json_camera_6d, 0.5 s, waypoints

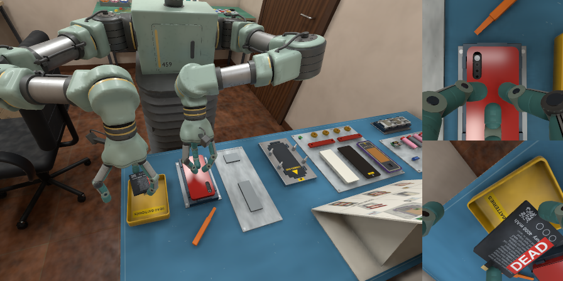R -194 111 473, -6 84 54, 75 -31 58, 95, tips 0 -61 146, 52 28 146, -40 25 147. L -35 78 559, 4 93 37, -67 30 -68, 14, tips 0 15 146, 13 -7 146, -13 -7 146. Base. Camera 1345, 9 -70 -71
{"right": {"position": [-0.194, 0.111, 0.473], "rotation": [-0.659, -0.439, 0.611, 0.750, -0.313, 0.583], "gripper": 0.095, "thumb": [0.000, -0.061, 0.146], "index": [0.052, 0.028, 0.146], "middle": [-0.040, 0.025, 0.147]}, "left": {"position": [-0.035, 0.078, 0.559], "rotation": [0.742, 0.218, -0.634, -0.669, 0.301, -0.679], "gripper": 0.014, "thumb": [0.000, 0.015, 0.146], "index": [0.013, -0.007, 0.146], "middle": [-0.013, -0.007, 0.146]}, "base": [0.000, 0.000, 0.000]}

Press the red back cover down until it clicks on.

{"right": {"position": [-0.194, 0.111, 0.473], "rotation": [-0.652, -0.442, 0.616, 0.755, -0.308, 0.579], "gripper": 0.080, "thumb": [0.000, -0.061, 0.146], "index": [0.045, 0.027, 0.146], "middle": [-0.033, 0.023, 0.146]}, "left": {"position": [-0.039, 0.108, 0.588], "rotation": [0.742, 0.226, -0.631, -0.669, 0.309, -0.676], "gripper": 0.016, "thumb": [0.000, 0.016, 0.147], "index": [0.014, -0.008, 0.147], "middle": [-0.014, -0.008, 0.147]}, "base": [0.000, 0.000, 0.000]}
